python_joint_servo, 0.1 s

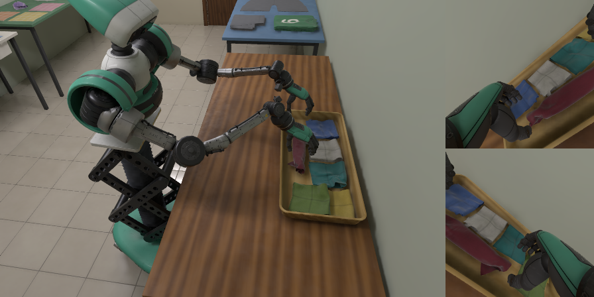R joints 63 7 -53 65 20 -70 41, 663 -6 908, 6 0 -100, 100 6 6, 59, tips 15 10 124, 21 84 125, 4 84 125, -13 85 122, -27 87 109. L joints 50 29 -30 76 32 -67 15, 665 245 905, 6 0 -100, -100 7 -6, 59, tips 15 -10 125, 21 -84 125, 4 -84 126, -13 -84 122, -27 -87 109. Torso joints 275. Base. Camera 527 -904 1680, -14 74 -66, 99 15 -3
right.servo_j([1.097, 0.122, -0.922, 1.135, 0.356, -1.214, 0.718])
right.gripper.move(0.059)
right.move_thumb(0.015, 0.010, 0.124)
right.move_index(0.021, 0.084, 0.125)
right.move_middle(0.004, 0.084, 0.125)
right.move_ring(-0.013, 0.085, 0.122)
right.move_little(-0.027, 0.087, 0.109)
left.servo_j([0.870, 0.509, -0.527, 1.326, 0.559, -1.163, 0.270])
left.gripper.move(0.059)
left.move_thumb(0.015, -0.010, 0.125)
left.move_index(0.021, -0.084, 0.125)
left.move_middle(0.004, -0.084, 0.126)
left.move_ring(-0.013, -0.084, 0.122)
left.move_little(-0.027, -0.087, 0.109)
torso.move(0.275)
base.move(0.000, 0.000, 0.000)

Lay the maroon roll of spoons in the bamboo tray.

right.servo_j([1.080, 0.162, -0.912, 1.226, 0.363, -1.266, 0.724])
right.gripper.move(0.063)
right.move_thumb(0.015, 0.007, 0.124)
right.move_index(0.021, 0.086, 0.125)
right.move_middle(0.004, 0.086, 0.125)
right.move_ring(-0.013, 0.087, 0.122)
right.move_little(-0.027, 0.088, 0.110)
left.servo_j([0.851, 0.535, -0.514, 1.399, 0.562, -1.205, 0.295])
left.gripper.move(0.064)
left.move_thumb(0.015, -0.007, 0.124)
left.move_index(0.021, -0.086, 0.125)
left.move_middle(0.004, -0.086, 0.126)
left.move_ring(-0.013, -0.086, 0.122)
left.move_little(-0.027, -0.088, 0.109)
